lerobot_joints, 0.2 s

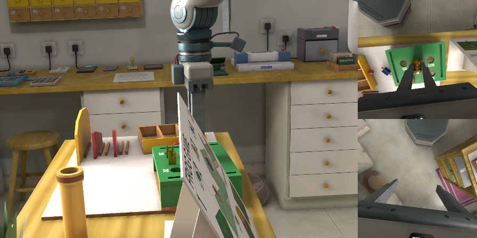R joints 96 20 -85 94 -84 97 -104, 600 -36 249, 0 0 -100, 0 100 0, 128. L joints 17 121 -60 126 94 -42 55, 261 609 100, 0 1 -100, -67 74 0, 26. Torso joints 640. Base. Camera -270 1406 406, 56 -78 -26, -82 -57 -4
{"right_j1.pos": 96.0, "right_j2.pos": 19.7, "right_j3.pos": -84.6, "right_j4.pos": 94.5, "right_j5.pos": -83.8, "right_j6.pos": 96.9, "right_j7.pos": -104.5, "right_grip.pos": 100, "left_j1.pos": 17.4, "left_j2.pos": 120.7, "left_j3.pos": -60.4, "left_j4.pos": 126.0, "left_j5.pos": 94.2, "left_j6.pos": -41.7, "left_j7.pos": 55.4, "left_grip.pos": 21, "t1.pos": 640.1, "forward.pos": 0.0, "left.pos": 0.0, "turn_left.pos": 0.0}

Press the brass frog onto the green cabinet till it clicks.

{"right_j1.pos": 96.0, "right_j2.pos": 19.8, "right_j3.pos": -84.7, "right_j4.pos": 94.6, "right_j5.pos": -83.8, "right_j6.pos": 96.8, "right_j7.pos": -104.5, "right_grip.pos": 100, "left_j1.pos": 17.4, "left_j2.pos": 121.1, "left_j3.pos": -60.5, "left_j4.pos": 127.3, "left_j5.pos": 93.2, "left_j6.pos": -41.3, "left_j7.pos": 56.8, "left_grip.pos": 0, "t1.pos": 640.7, "forward.pos": 0.0, "left.pos": 0.0, "turn_left.pos": 0.0}
